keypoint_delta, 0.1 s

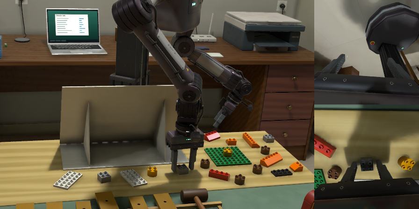R 129 710 1376, 0 100 0, -94 0 -34, 50. L 335 828 2084, -50 87 -1, -17 -10 -98, 110. Base. Camera 1472, 2 34 94, 100 -6 0

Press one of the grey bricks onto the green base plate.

R499503500501499500501499500 L500500500499500501499500501 B500500500
